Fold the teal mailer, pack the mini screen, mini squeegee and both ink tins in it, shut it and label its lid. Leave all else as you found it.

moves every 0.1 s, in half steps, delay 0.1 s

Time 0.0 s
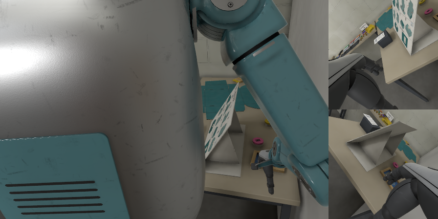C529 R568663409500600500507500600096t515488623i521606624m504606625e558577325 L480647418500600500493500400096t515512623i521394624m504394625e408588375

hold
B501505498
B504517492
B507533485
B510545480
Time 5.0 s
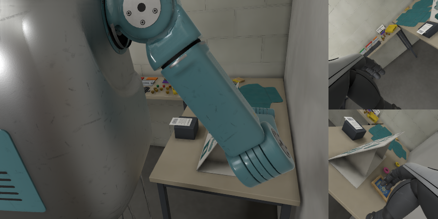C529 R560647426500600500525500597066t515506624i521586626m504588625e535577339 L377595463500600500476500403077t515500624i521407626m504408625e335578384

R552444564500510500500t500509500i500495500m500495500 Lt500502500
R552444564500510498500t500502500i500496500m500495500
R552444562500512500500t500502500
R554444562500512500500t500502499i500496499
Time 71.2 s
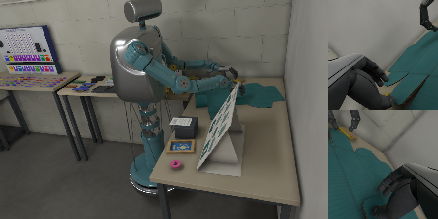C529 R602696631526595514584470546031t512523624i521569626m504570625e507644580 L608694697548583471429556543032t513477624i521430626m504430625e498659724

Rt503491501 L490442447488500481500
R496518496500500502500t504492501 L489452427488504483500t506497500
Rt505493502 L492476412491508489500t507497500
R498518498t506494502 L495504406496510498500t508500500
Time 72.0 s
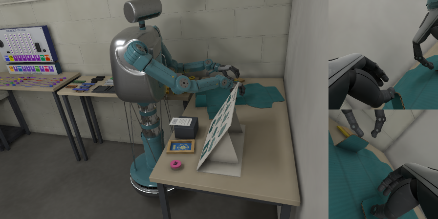C529 R602696631526596514584471546031t515523625i521569626m504570625e507644580 L605682668553576461439565545021t522466622i521430626m504430625e497662714

L508558469524508529500t496509501
Rt504495501 L508550481519506524500t496505501
L505526493510504513500t496503500
Rt503496500 Lt497501500
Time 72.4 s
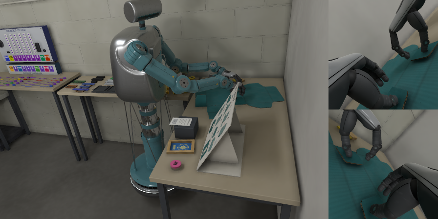C529 R602696631526596514584471546031t516523625i521569626m504570625e507643580 L606695662535589471432545557034t517480625i521430626m504430625e505659709

L502510502t497501500
hold
L502508502t497501500
R502496496500502500500 Lt497500500
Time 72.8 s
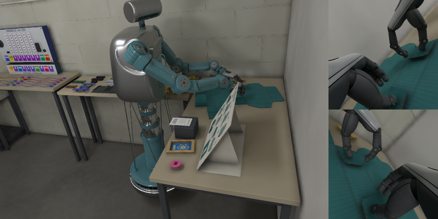C529 R602696631526596514584471546030t516524624i521569626m504570625e507643580 L606695662532590472431543558033t516478624i521430626m504430625e506659709

R509456487500508498500
R503424488502510496500t501497501 Lt497501501
R476430505503506494500t498502500
R449464526505498491500t497504500
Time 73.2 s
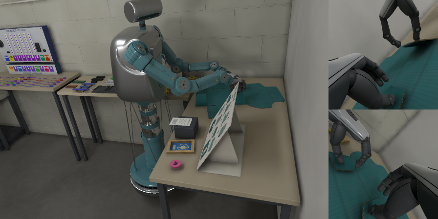C529 R602686629528595513585469542035t518519625i521569626m504570625e506644577 L606695662532590472431543558030t514475624i521430626m504430625e506659709

R427500545505490491500t498504499
R414524555505486491500 Lt499503500
R411532561507484491500
R413534561507484493500t499501500 Lt500504500
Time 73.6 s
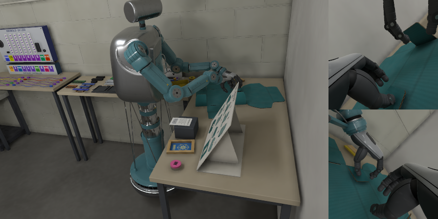C529 R586686639533592519580462547030t516524624i521569626m504570625e496654574 L606695662533590472431543558029t514475624i521430626m504430625e506659709

R412534559505484493500
R416534554505484491500
R427536549503486494500 Lt500504501
R448536536504490496500
